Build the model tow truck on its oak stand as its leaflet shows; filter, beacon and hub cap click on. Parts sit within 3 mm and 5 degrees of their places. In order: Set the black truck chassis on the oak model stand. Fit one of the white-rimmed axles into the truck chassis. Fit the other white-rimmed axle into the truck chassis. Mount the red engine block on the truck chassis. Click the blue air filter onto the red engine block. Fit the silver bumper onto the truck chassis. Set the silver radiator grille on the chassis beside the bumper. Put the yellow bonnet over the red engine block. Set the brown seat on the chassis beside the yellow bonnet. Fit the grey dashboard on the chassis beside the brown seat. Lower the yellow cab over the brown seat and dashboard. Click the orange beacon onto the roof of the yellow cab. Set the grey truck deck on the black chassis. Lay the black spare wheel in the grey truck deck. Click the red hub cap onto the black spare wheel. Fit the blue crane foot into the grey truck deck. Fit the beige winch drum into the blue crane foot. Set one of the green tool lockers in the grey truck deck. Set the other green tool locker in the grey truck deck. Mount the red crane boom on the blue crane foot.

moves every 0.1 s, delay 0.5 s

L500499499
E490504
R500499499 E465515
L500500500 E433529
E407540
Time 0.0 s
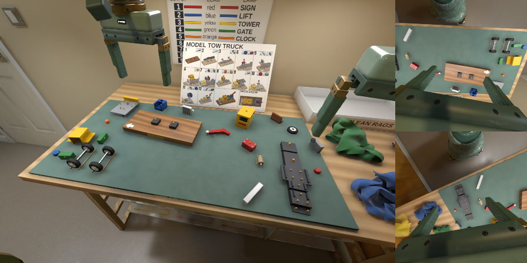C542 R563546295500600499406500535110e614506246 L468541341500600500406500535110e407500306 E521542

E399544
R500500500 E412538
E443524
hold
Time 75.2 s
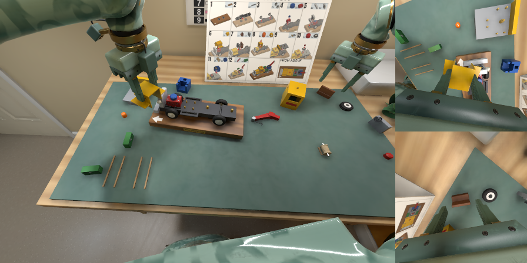C555 R619595368499600500569501427067e616535296 L468576336499600499549501587043e412522291 E490555

hold
L499499499500500500500
hold
L500500500
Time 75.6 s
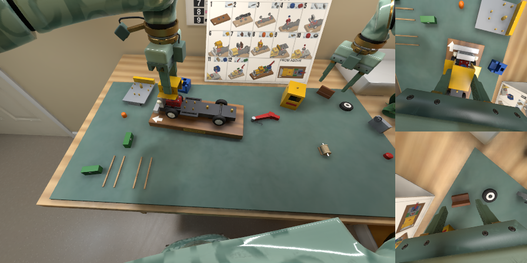C555 R619595368499600500569501428067e616535296 L481576343498600500520500598043e427520295 E490555

L499502500
L497504500
L497504500
L498504499499500500500
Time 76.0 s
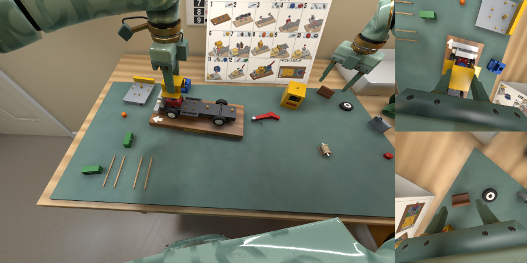C555 R619595368499600500569501428067e616535296 L482576343499600500518500598043e428520295 E490555

L499505499
L500505499
L500505499
L499505499
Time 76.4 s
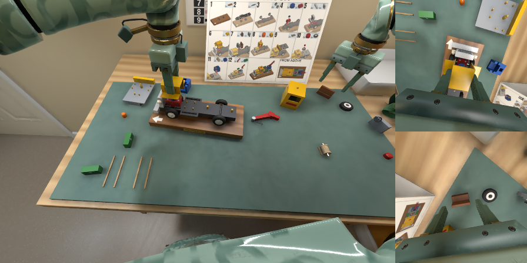C555 R619595368499600500569501428067e616535296 L481577343499600500518500598043e428521295 E490555

L499505500
L499505500
L500505500
L500505499
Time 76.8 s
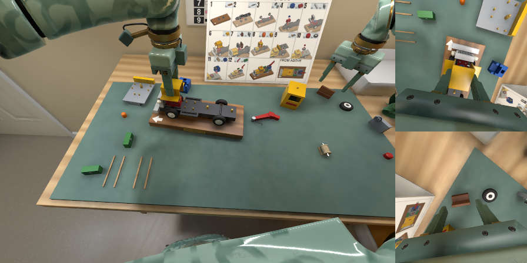C555 R619595368499600500569501428067e616535296 L481579343499600499518501598043e428522296 E490555

L500504499
L499504499
L500505499
L500505500
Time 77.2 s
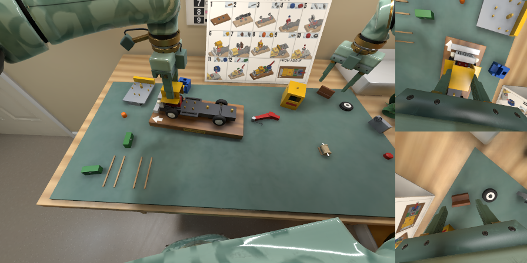C555 R619595368499600500569501428067e616535296 L480582344499600499518501598043e427524296 E490555

L500505500
L500505499
L500505499
L500505499
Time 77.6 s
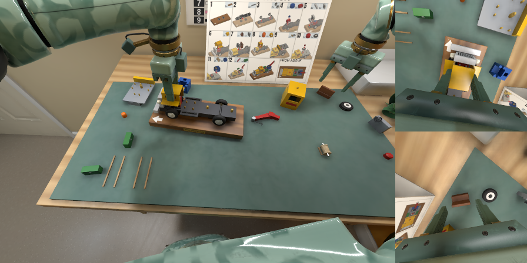C555 R619595368499600500569501427067e616535296 L480584343499600499518501598043e427525296 E490555

L500505500
L500504500
L500502499
hold
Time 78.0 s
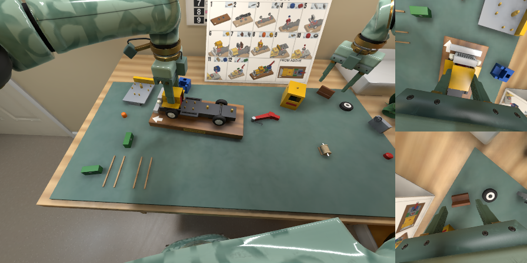C555 R619595368499600500569501427067e616535296 L480586343499600499518501598043e427527296 E490555

hold
hold
L500500500500500500514
L500500500500500500510
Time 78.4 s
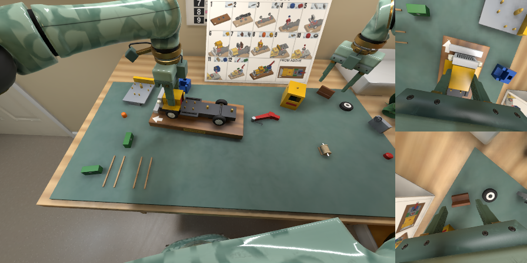C555 R619595368499600500569501427067e616535296 L480588344499600499518501598043e427528296 E490555

hold
hold
R500506499500501500500 L499492499
R500519499500503500500 L499478499
R499525500500503500500 L489468496500499500500
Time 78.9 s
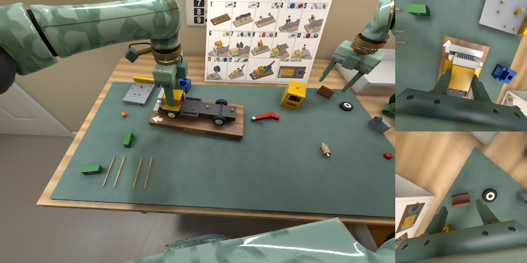C555 R619595368499600500569501427067e616535296 L480589344499600499518501598057e427528296 E490555

R499522500500502500500 L472467490500498500500
R499514499 L455475485500497500481
L445487482500496500500
L441496480500496501500e448493475
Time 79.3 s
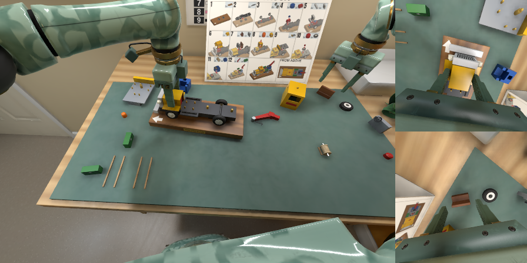C555 R619596368499600500568501427067e616536296 L480588343499600499518501598053e427528296 E490555

L440500480499496501500
R501499500500500500460 L439500480499496500500
R500499499500500500460 L439500479499496500500
R500499499500500500460 L439500479499496500500
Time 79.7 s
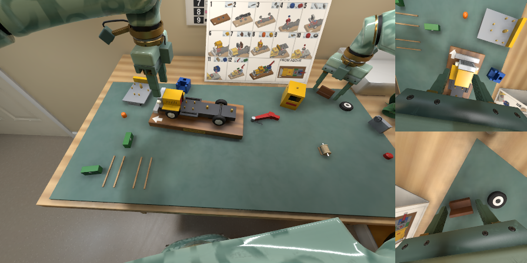C555 R618605369499600500566500425067e615540297 L470575340499600500515500599041e416520292 E490555

R500499499500500500490 L440500479499495501500
R500499500500500500490 L440501480499495501500
R500499500500500500490 L439503480500496500500
L439506480500496500500
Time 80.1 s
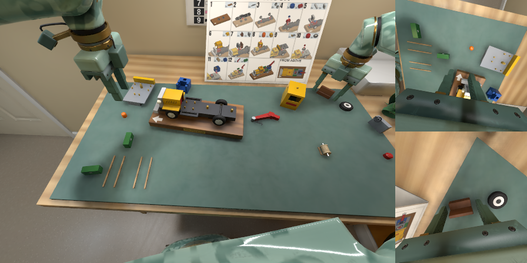C555 R619605369499600500566500425061e615540297 L445574332499600500509500600034e395519281 E490555

L441510479499496501500
L449519482499496501500
L461530487
L475534492500498501500
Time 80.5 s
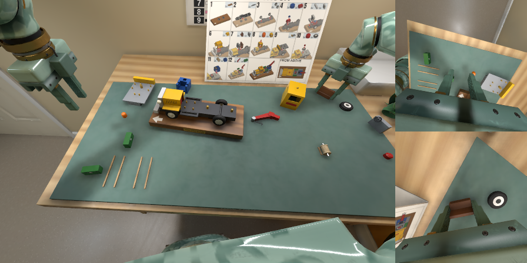C555 R618605368499600500566500425048e615540297 L420574323499600500502500600034e378521265 E490555

L489530496
L498520498
L500509499
hold
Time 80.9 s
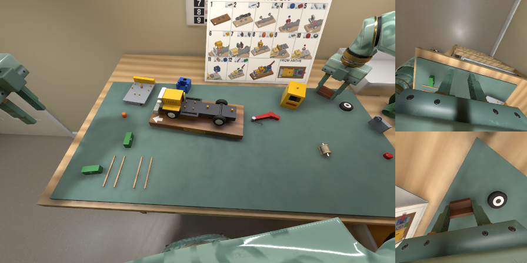C555 R619605369499600500566500425048e615540297 L396579315500600500497500600034e369527249 E490555

L500499500
hold
hold
R500486499
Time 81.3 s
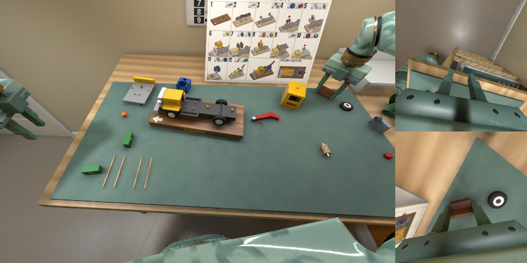C555 R619605369499600500566500425048e615540297 L390591313499600499495501600034e367533245 E490555

R498470499500499500500
R490457497500495500500
R479453495500489500500
R463464492500481500500
R449480488500473500500
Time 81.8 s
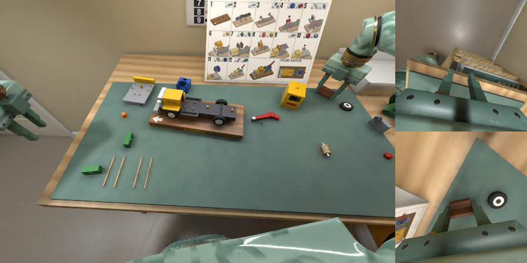C555 R619605368499600499566500425048e615540297 L390592313499600500495500600034e367533245 E490555

R441493486499469500500
R439498486499468501500
R439500486499468501500
R439500486500468501500
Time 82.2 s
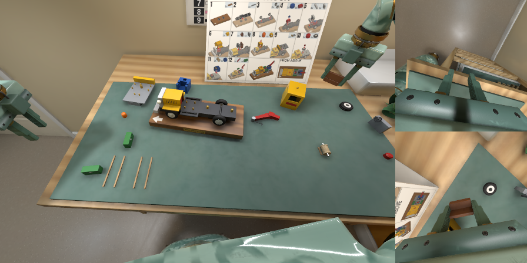C555 R613587367500600501574501433048e617533295 L390592313499600500495500600034e367533245 E490555

R439500486500468500500
R438500485499468500500
R438500485499468501500e479494518
R438500485499468501500 Le500497500
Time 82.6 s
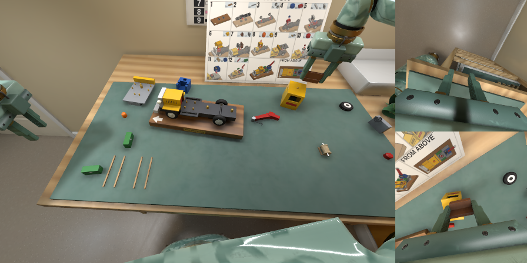C555 R588584361500600500596500472048e617531294 L390592313499600500495500600034e367533245 E490555

R439499486500468501500
R439499486500468501500
R439500485500468500500
R439500485500468500500
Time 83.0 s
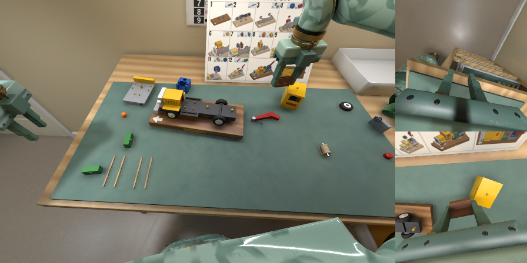C555 R563584355500600500598500518048e612529300 L390592313499600500495500600034e367533245 E490555

R440500486500468501500
R441501486499469501500
R444501486500470500500
R449502488500473500500
